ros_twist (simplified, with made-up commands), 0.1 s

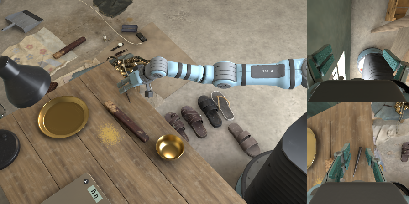R 477 -711 789, 28 -55 -78, -93 5 -37, 40. L 548 268 766, 0 4 -100, 9 -100 -4, 120. Camera 898 -8 1796, -37 -46 -81, -78 62 0

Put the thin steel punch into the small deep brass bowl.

right_twist: {linear: {x: -0.003, y: 0.008, z: -0.020}, angular: {x: 0.00, y: 0.00, z: 0.00}}
right_gripper: {position: 0.028}
left_twist: {linear: {x: 0.000, y: 0.000, z: 0.000}, angular: {x: 0.00, y: 0.00, z: 0.00}}
left_gripper: {position: 0.120}
